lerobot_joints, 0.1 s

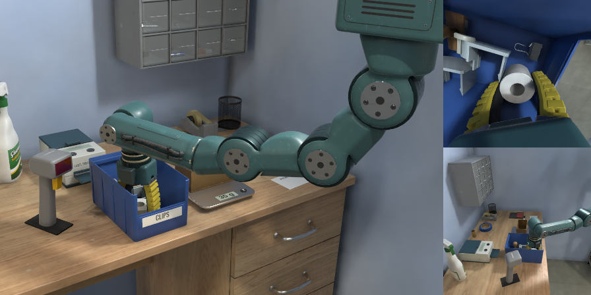R joints -2 32 34 29 -2 -97 89, 530 -51 45, -2 -4 -100, -100 -5 2, 55. Torso joints 248. Base. Camera -156 915 714, 41 -82 -39, -89 -45 3
{"j1.pos": -1.9, "j2.pos": 32.4, "j3.pos": 33.9, "j4.pos": 29.2, "j5.pos": -2.0, "j6.pos": -96.7, "j7.pos": 88.8, "grip.pos": 60, "t1.pos": 247.9, "forward.pos": 0.0, "left.pos": 0.0, "turn_left.pos": 0.0}

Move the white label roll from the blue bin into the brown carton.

{"j1.pos": -1.8, "j2.pos": 31.9, "j3.pos": 37.4, "j4.pos": 30.8, "j5.pos": -2.0, "j6.pos": -101.2, "j7.pos": 88.5, "grip.pos": 50, "t1.pos": 248.0, "forward.pos": 0.1, "left.pos": 0.1, "turn_left.pos": 0.0}
